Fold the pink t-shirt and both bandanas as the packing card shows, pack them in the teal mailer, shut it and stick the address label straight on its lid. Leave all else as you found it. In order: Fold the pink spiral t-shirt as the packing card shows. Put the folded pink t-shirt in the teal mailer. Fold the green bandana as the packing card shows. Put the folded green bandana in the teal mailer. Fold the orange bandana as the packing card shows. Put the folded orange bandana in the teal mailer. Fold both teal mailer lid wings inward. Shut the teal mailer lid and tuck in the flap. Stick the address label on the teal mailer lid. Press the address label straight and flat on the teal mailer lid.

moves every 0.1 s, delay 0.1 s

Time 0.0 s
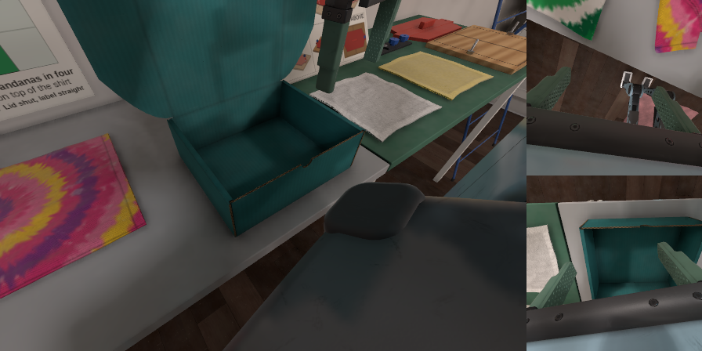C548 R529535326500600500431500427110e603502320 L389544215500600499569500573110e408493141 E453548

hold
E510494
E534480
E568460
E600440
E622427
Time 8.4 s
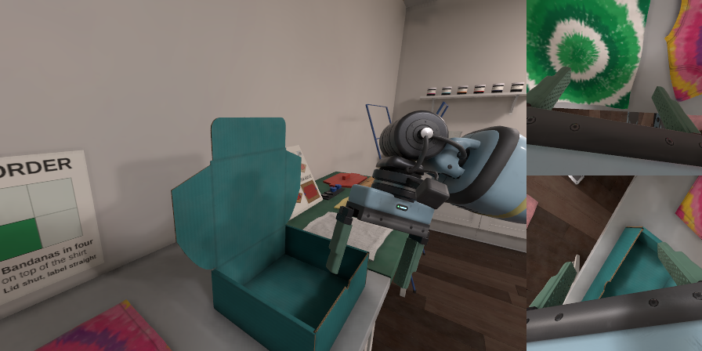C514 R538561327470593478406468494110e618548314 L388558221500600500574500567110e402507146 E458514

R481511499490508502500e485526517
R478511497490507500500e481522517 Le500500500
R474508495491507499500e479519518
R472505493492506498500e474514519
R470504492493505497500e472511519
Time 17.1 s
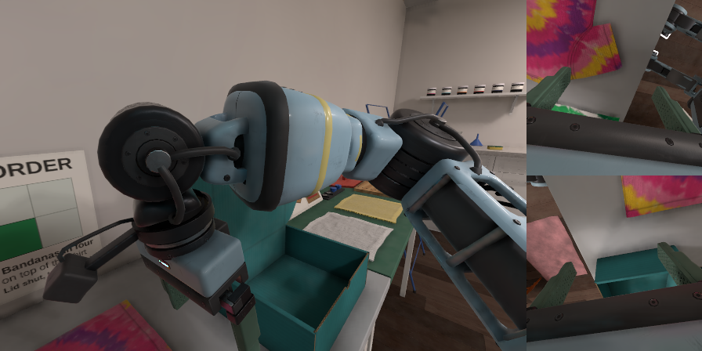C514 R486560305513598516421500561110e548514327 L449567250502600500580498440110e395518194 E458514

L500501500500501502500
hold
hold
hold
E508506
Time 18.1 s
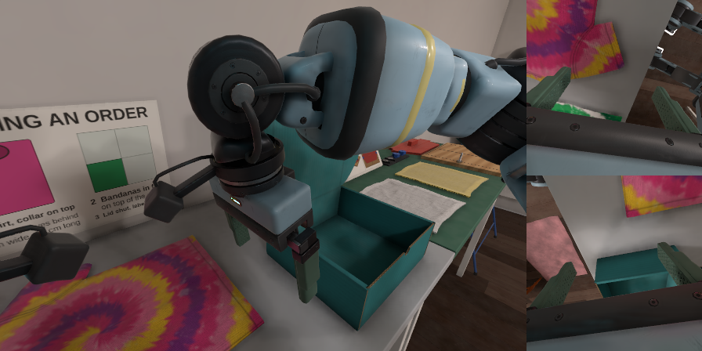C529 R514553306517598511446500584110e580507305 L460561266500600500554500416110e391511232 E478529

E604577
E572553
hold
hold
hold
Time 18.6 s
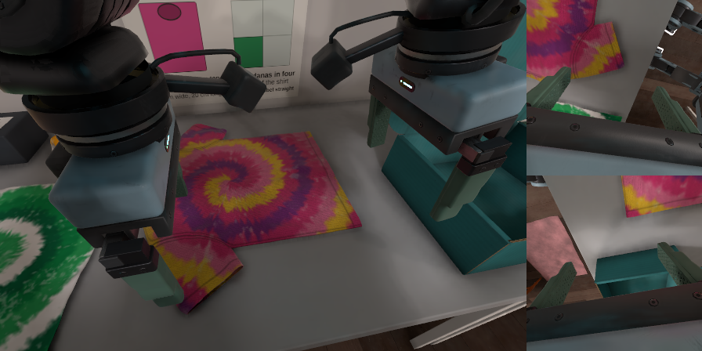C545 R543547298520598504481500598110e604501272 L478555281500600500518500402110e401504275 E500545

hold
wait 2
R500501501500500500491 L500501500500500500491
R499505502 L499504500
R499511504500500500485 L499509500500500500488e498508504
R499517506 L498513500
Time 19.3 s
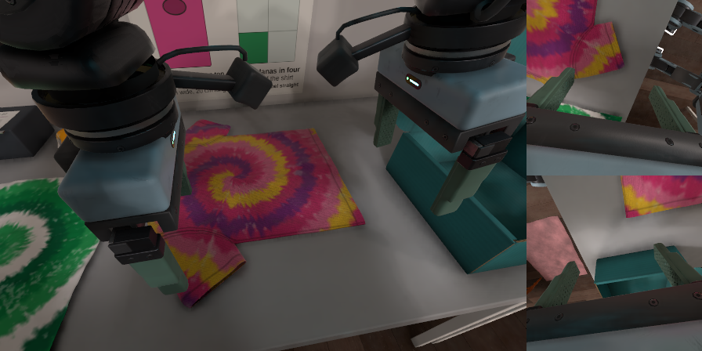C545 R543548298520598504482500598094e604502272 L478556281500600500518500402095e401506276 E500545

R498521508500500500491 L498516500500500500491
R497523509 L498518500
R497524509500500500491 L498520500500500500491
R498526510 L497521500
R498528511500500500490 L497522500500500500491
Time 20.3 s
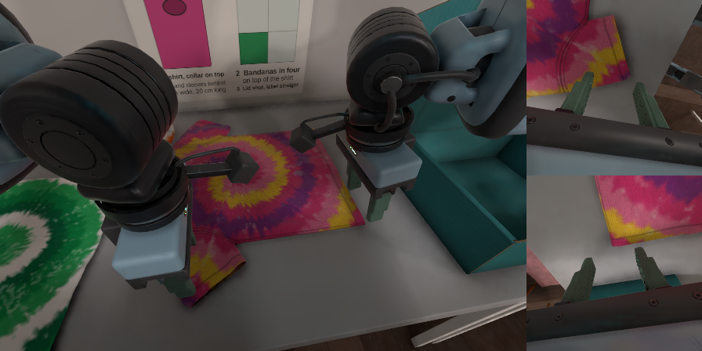C545 R540575309521598503482500598047e600515281 L476577281500600500518500402048e399517280 E500545

R498520507501500500491 L498515500500500500491
R498515506 L498512500
R499512504500500501500 L499509500
R500506503 L499505500
R500502501500500500500 L500502499
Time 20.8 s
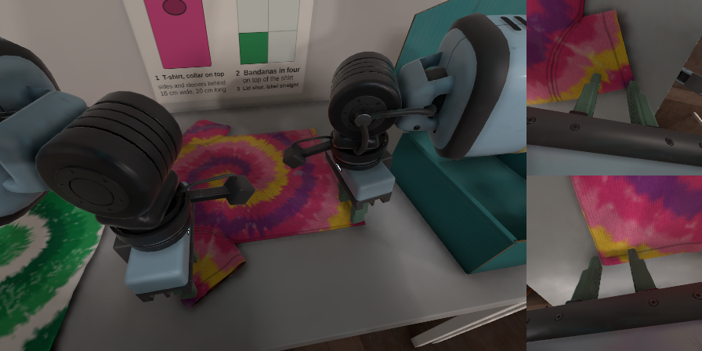C545 R540584312520598504482500598036e599519283 L475584281500600500518500402036e398520280 E500545

hold
L500500500
E498500
E481500
E452500
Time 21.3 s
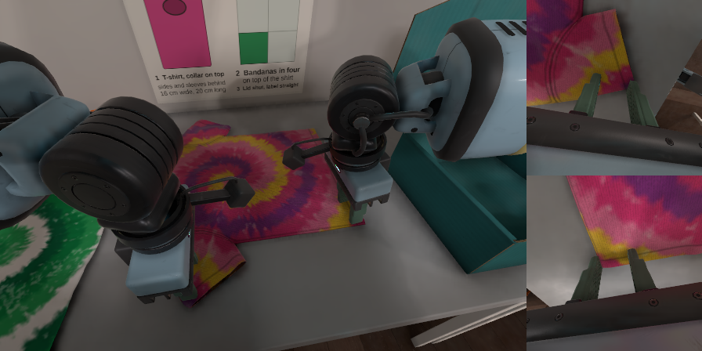C545 R539584312520598504482500598036e598519284 L474584281500600500518500402036e398520280 E500545

E421500
E402500
E404500
E428500
hold
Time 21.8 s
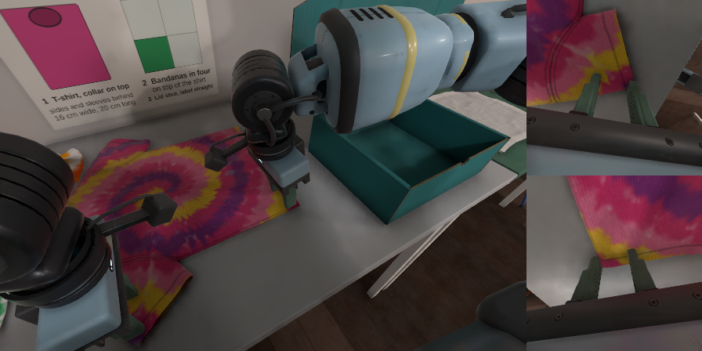C545 R501584321517598512443500582036e567519319 L455584265500600500557500418036e386520233 E476545

hold
hold
hold
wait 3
E504505
E514515
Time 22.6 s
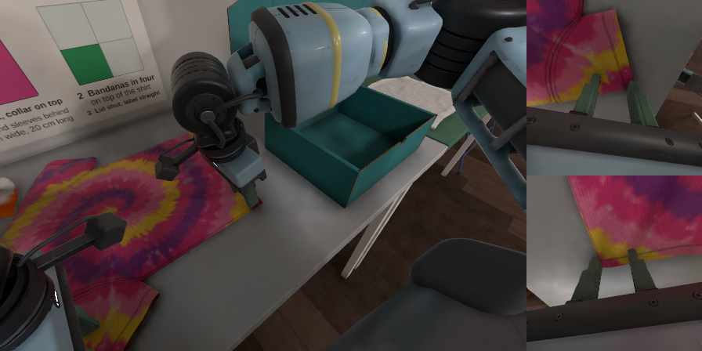C545 R492584320516598513436500577036e558519325 L452584261500600500565500424036e386520222 E470545

E522522
E520520
hold
hold
hold
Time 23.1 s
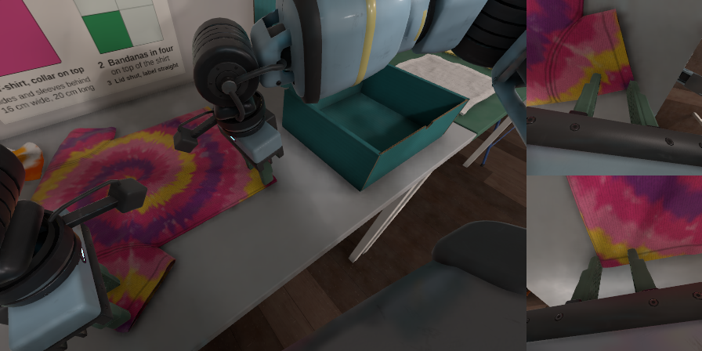C550 R500582322517598512442500582036e566517321 L455582266500600500558500418036e385518233 E475550

hold
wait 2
R500502500 L500502500
R500504500 L500504500
R500506500 L500506500
R500506500 L500507500
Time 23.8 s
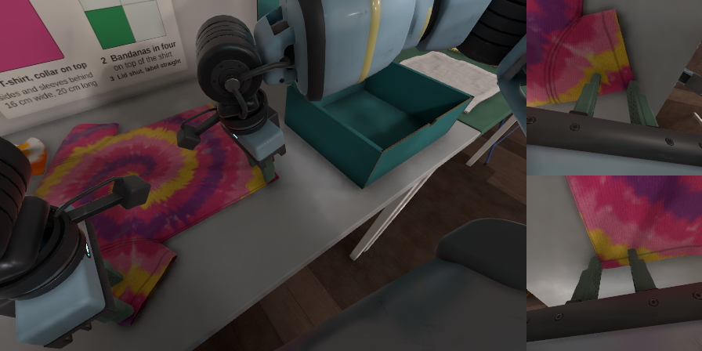C550 R500583322517598512443500582036e566517321 L455583266500600500558500418036e385519234 E475550

R500507500 L500507500
R500507500 L501507499
R500506501 L501506499
R500506501 L500505500
R500506500
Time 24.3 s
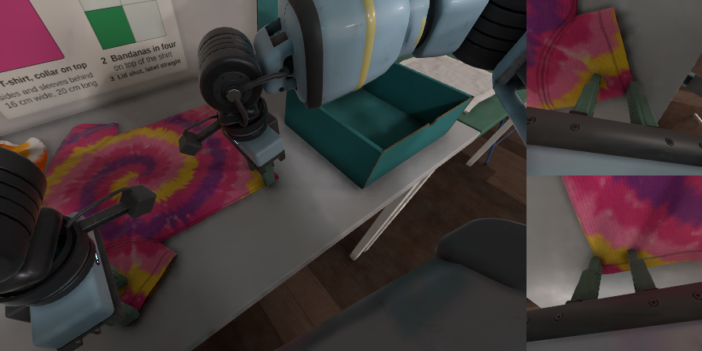C550 R500585322517598513443499582035e566519321 L455587266500600500558500418036e385521235 E475550

hold
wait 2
R500504500 L499502501
R500503500499500500495 L499503501500500500495
hold
L500503500500500500497
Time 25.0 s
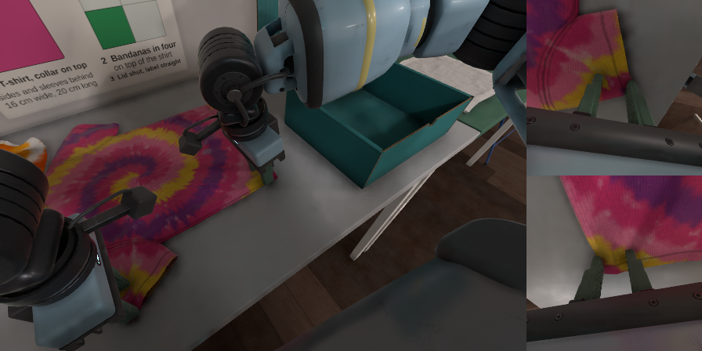C550 R500585322516598513443499582031e566519321 L455587266500600500558500418031e385521234 E475550

hold
R500503500499500499500
hold
hold
hold
L500503500499500500503
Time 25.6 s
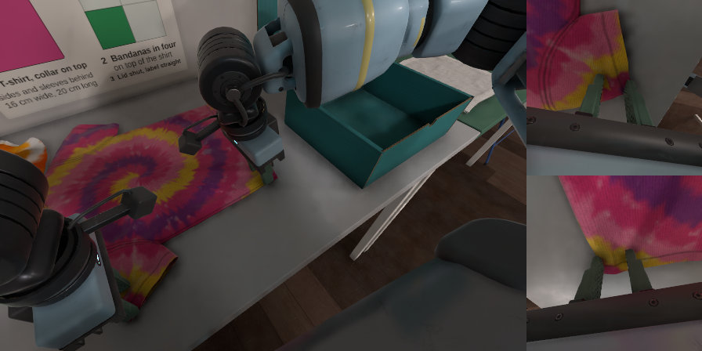C550 R500585322517598512443499582031e566519321 L455587266500600501558500418028e385521234 E475550

hold
hold
L499503500500500500497
hold
hold
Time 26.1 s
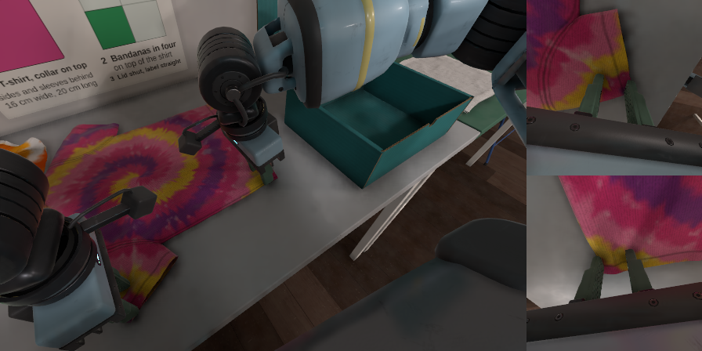C550 R500585322517598512443499582031e566519321 L455587266500600500558500418029e385521234 E475550

L500503500
hold
hold
L500503500500500500503
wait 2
L499503500499500500497
hold
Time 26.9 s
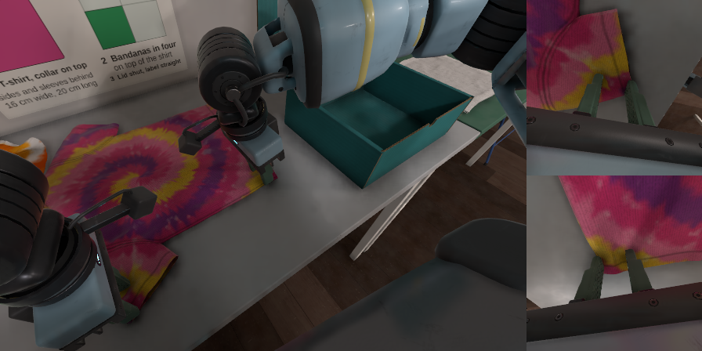C550 R500585322517598512443499582031e566519321 L455587266500600500558500418029e385521234 E475550

hold
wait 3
L500503500500500501503
hold
hold
L499503500500500500497
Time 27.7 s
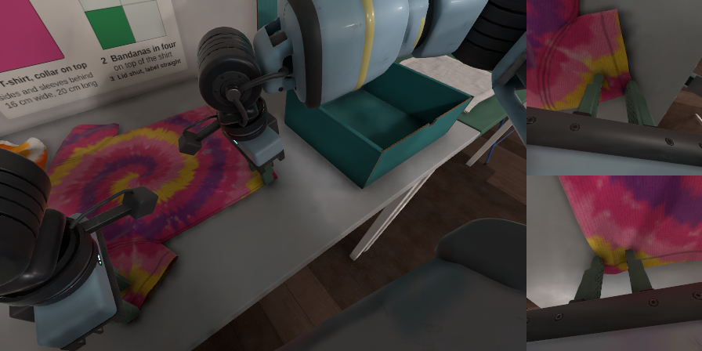C550 R500585322517598512443499582031e566519321 L455587266500600500558501418031e385521235 E475550

hold
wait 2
L500503500499500500500
hold
L499503500500500500503
hold
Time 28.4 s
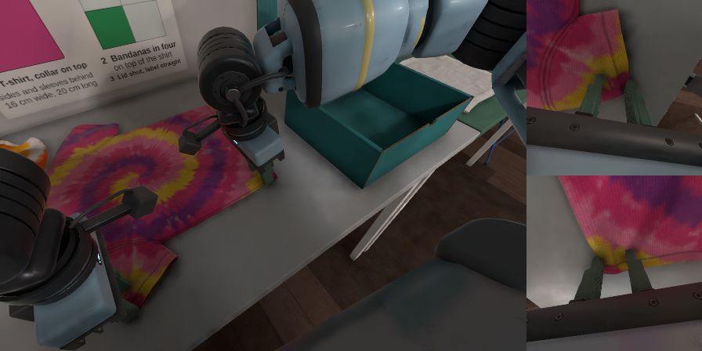C550 R500585322517598512443499582031e566519321 L455587266500600500558500418029e385521235 E475550

hold
L500503500499500500497
hold
hold
L500503500500500500509
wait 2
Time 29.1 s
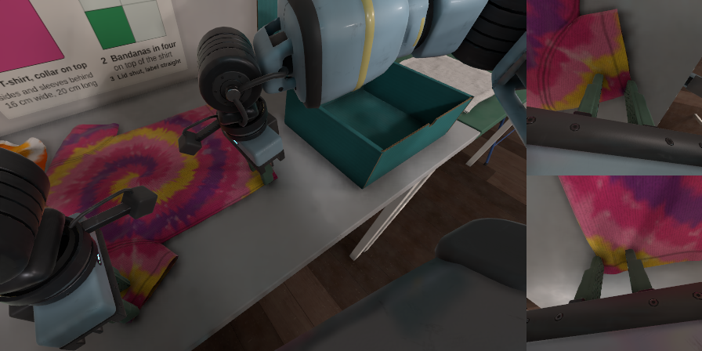C550 R500585322517598512443499582031e566519321 L455587266500600500558500418031e385521235 E475550

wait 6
R500503500499500500494 L499503500500500500495
hold
R501503500 L500503500500500500495
hold
hold
R501503500500500499494 L500503500499500500494
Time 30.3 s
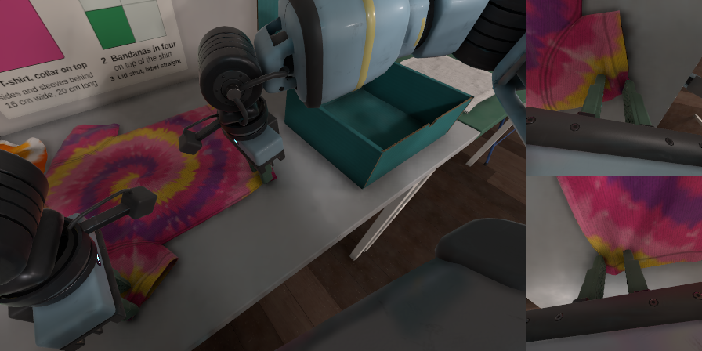C550 R500585322516598512443499582025e566519321 L455587266500600501558500418025e385521234 E475550

hold
hold
hold
R500503500499500500495 L499503500500500501494
hold
R501503500499500500497
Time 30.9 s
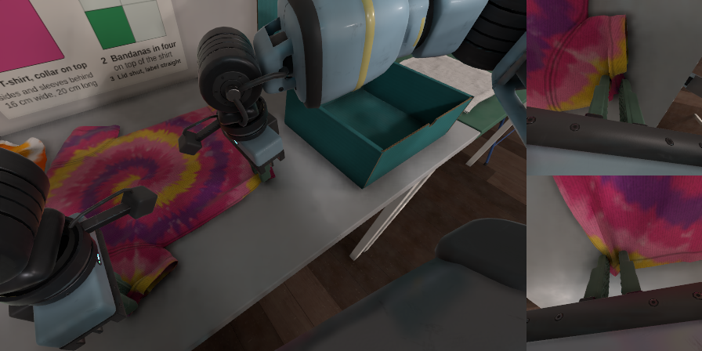C550 R500585322517598512443499582014e566519321 L455587266500600500558500418014e385521235 E475550

R501503500500499499493 L500503500500500500493
R501503500500499499494 L500503500500500500493
hold
R500503500
hold
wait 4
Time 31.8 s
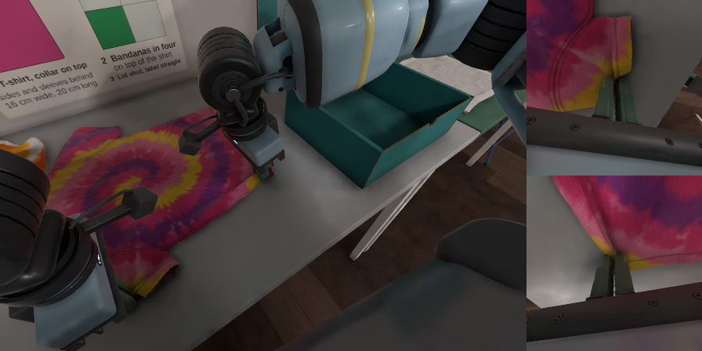C550 R500585322517598513442500582004e566519321 L455587266500600501558501418006e385521235 E475550

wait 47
R500500501 L499498501499500499500
R499498502500500499500 L498491503
R498494503 L497485504499500499500
R498491503501500499500 L496481504498500499500
R498490503501500498500 L496479506e500487495
R497491504501500498500 L496478507499500499500
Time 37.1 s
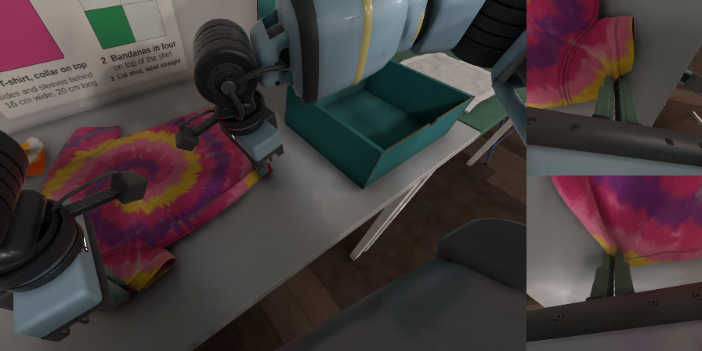C550 R500583323519597513442500582004e564517321 L454580268501600498558497418005e385518232 E475550

R497491504501500498500 L495479507498500499500
R497492504502500498500 L494480508498500499500
R496493505502500498500 L492482511498500499500
R496494506502500498500 L491483513498500498500
R495494507502500497500 L488483517498500498500
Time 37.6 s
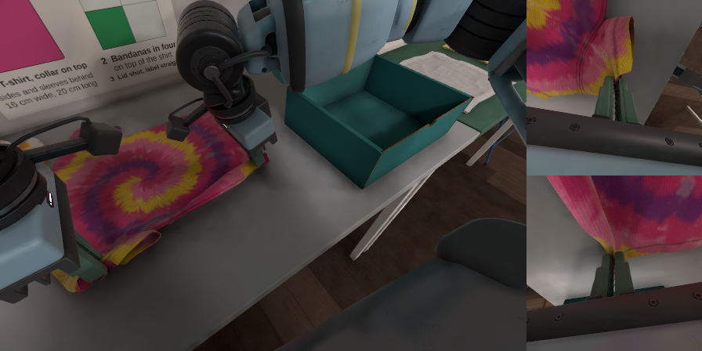C550 R498578326522596516442500582004e561515320 L450570272504600495558494418005e385515231 E475550

R495495508502500497500 L486483520498500499500
R495495508502500497500 L485485522498500499500
R495496508502500497500e489494497 L484487523498500499500e504497504
R494497507502500497500 L484491523497500498500e504499505
R495498507502500497500 L484494522497500498500e505501507
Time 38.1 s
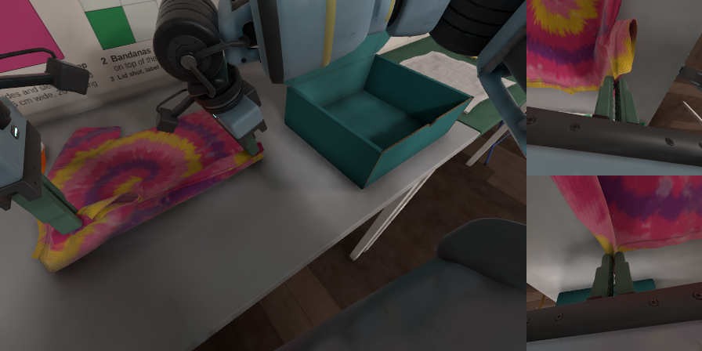C550 R495576330528594519442500582004e555513318 L443561284507599490557488419005e387514233 E475550

R496499507502500497500 L484499521497500498500e505503508
R496500507502500498500 L485503521498500498500
R496501506502500498500 L485507521497500498500
R496502505502500498500 L485509522497500498500
R496502506502500498500 L485511521497500498500
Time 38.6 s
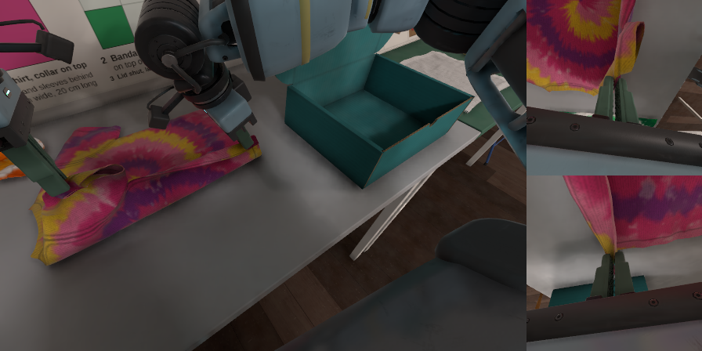C550 R493575333532592522442500582004e550513318 L434562295511598484556481420005e390517238 E475550

R496503505502500498500 L487512519497500498500
R497503503501500498500 L488513517497500498500
R499503502 L490513514497500499500
R500504501 L492514511497500499500
R500505500 L494515509498500498500
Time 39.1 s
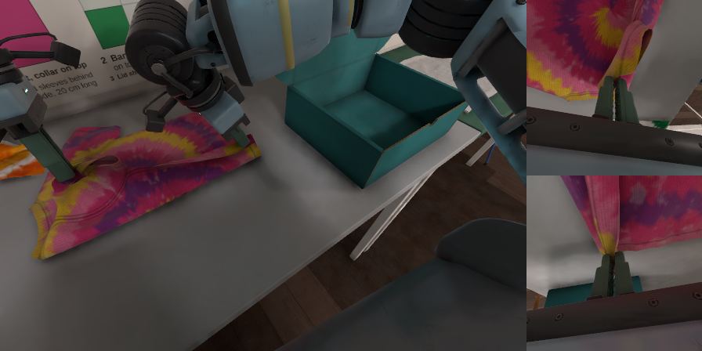C550 R491576335535591524443500582004e547514317 L428568304515596478555474421005e394523245 E475550

R501506498 L495518508498500498500e504507505
R501507498 L495519507498500498495
R502507498 L496518506497500498500
R502507498 L496518505
R501506498 L498515504498500499500
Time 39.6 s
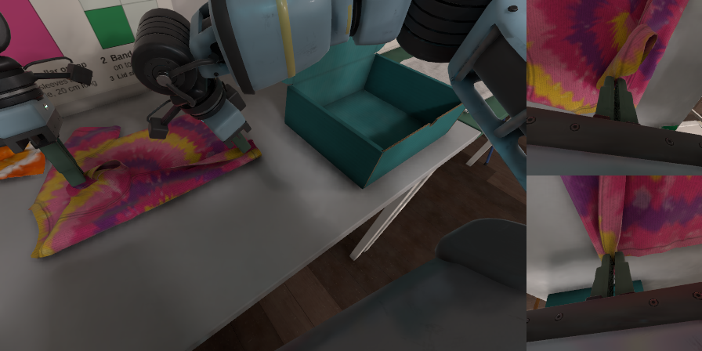C550 R492580334535591524443500582004e548515318 L425578308519595473554467423004e396528248 E475550

R501505498 L498511503
L499506501
L499502500
hold
hold
